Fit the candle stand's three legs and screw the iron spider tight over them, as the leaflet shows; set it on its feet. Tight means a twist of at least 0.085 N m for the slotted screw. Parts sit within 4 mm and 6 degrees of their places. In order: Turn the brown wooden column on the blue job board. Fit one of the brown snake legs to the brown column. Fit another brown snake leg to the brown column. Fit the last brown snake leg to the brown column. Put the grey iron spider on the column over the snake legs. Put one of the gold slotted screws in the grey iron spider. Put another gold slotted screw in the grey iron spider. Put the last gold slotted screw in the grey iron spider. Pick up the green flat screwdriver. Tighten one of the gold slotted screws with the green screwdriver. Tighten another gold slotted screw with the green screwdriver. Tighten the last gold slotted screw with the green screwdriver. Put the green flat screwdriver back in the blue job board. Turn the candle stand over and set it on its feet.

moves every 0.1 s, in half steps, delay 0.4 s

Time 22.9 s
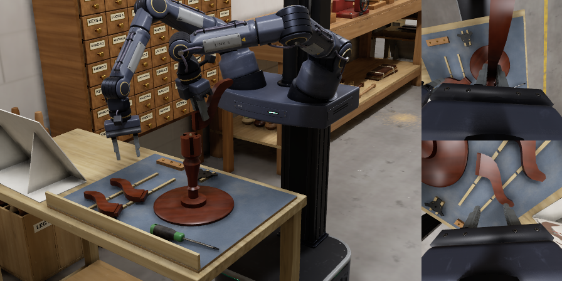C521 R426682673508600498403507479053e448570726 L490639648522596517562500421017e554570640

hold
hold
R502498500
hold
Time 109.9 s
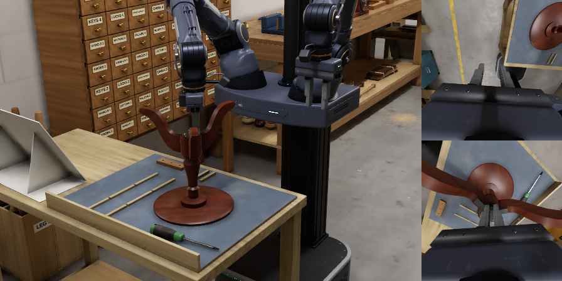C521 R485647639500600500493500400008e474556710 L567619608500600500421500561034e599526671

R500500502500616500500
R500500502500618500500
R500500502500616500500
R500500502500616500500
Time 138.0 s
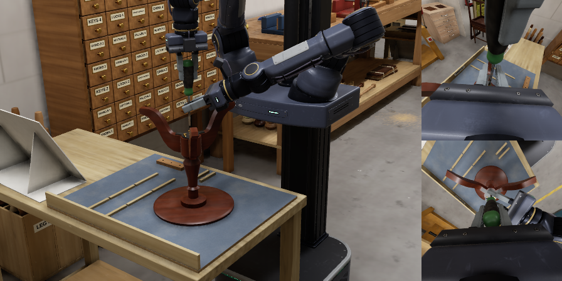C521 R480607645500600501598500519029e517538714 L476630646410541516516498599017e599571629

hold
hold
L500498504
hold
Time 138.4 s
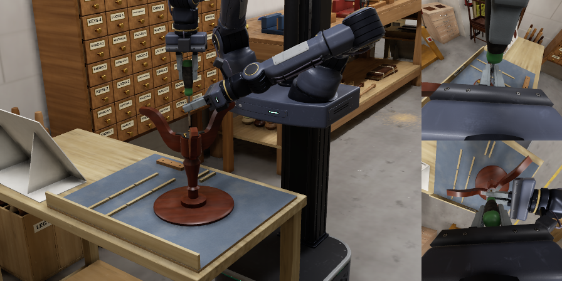C521 R480607645500600501599500487029e519540713 L477630646410541516517499599005e599571629

hold
R500498504500476500500
R500498504500450500500e492498501
R497500506500420500500
R497500506500398500500
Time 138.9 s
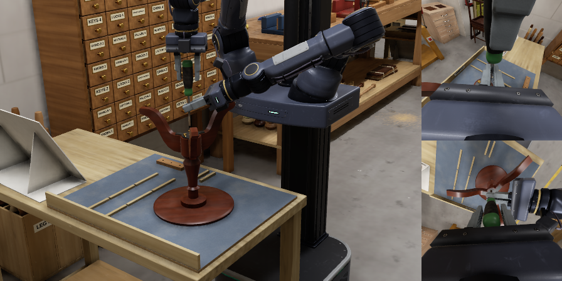C521 R480608645500600501599500487041e519540713 L476630645410542516516498599005e599571629

R497498506500388500500
R500498504500388500500
R498498504500388498500
R498498504500386498500
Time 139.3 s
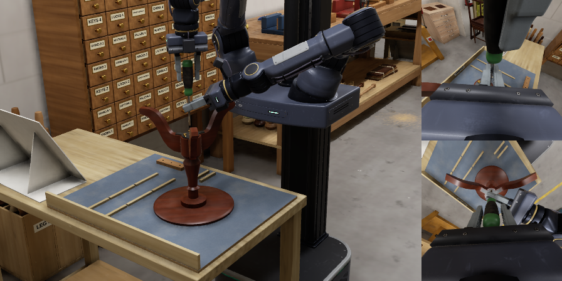C521 R480608645499600501595500530041e517539714 L476630646410541516516498599005e599571629

R498498504500386500500
R498498504500384500500e473496508
R498498504500386500500
R498498502500386500500
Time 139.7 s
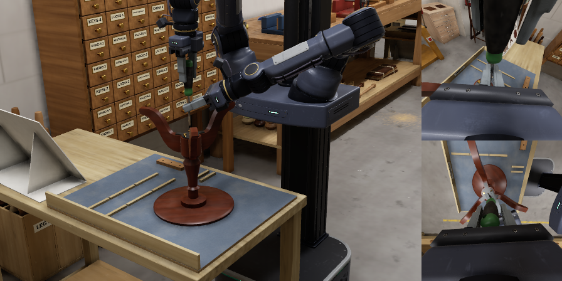C521 R480608646499600501543500590041e511536717 L476630646410541516516498599005e599571629

R500498502500384500500
R500498502500386498500
R500498504500386498500
R498498502500384500500
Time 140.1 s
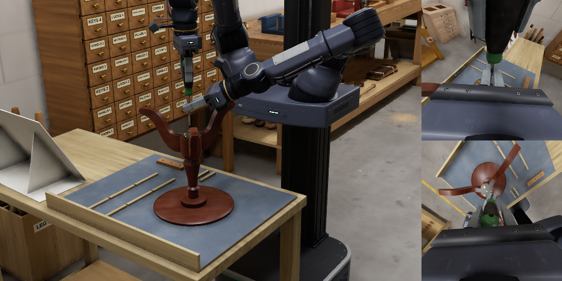C521 R479608646499600500461500592041e505535719 L477630646410541515516499599005e599571629

R498500502500384500500
R500500500500386500500
R502498500500386500500e480506500
R502498500498384500500
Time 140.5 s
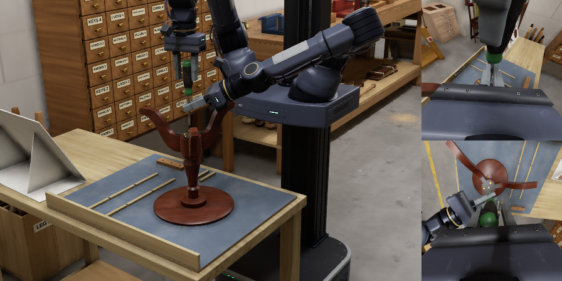C521 R479608645500600499405500532041e498535721 L476630646410542515516499599005e599571629

R502498502500384500500
R502498502500384500500
R502498502500384500500
R502500502500388500500
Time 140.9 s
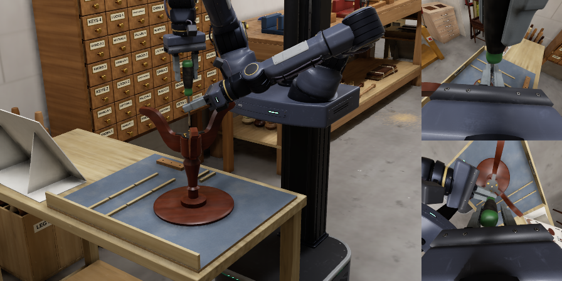C521 R479608645501600500413500451041e492536721 L476630645410542515516498599005e599570629

R504500502500386500500
R504498502500386500500
R502498504500386500500
R502498504498386498500
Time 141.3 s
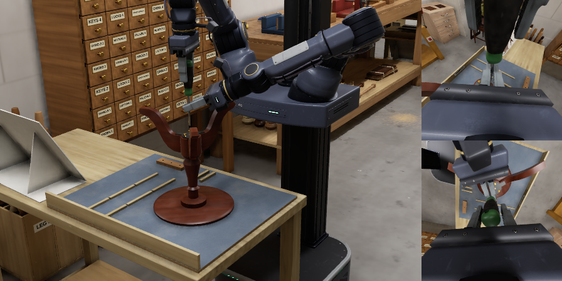C521 R479608645501600500479501402041e487537722 L476630646410542516516498599005e599571629

R504500504500386498500
R501500506500388500500
R502498504500410500500
R500498504498432500460
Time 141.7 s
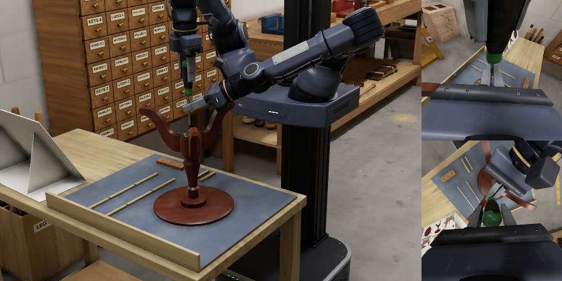C521 R480608645500600501558501418041e482539722 L476630646410542516516498599005e599571629

R500498504498464500500e500500500
R500498504500488500500
hold
hold
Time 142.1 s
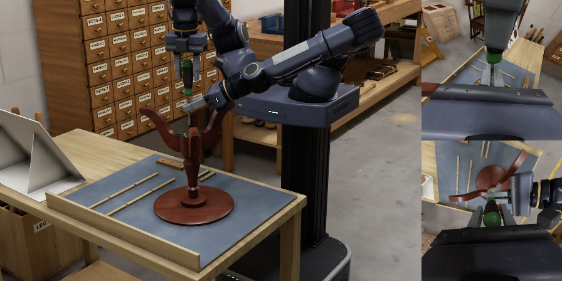C521 R480608645500600501598500478041e478541723 L476630646410542516516498599005e599571629

hold
hold
hold
R500498502500524500500 L500498502498500500514
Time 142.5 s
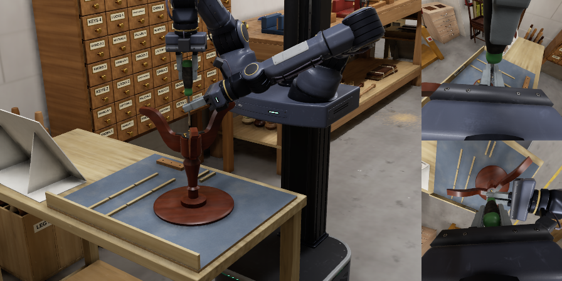C521 R480608645500600501599500488029e478541723 L476630646410542516516498599005e599571629

R500500502500550500500 L500498502498500500511
R500500500500580500500
R500500500500602500500
R500500500500612500500
R500500502500612502500
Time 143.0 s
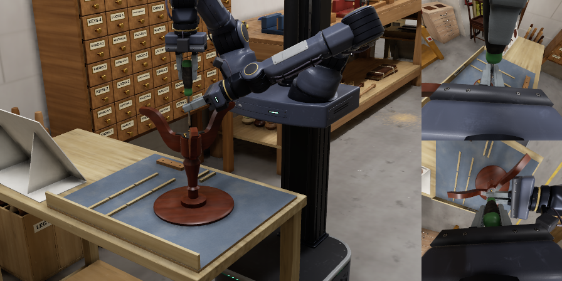C521 R480608645500600501597500477029e478541723 L476630646411542516517499599005e598570629

R500500502500614502500
R498500502500616500500
R498500502500616500500
R498500502500612500500
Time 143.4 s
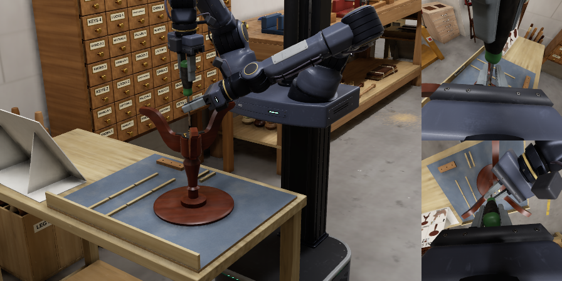C521 R480608645501600501557500418029e482539722 L476630646411542516517499599016e598570629

R498500502500616500500
R498500504500616500500
R500500504500614502500
R500500504498614502500
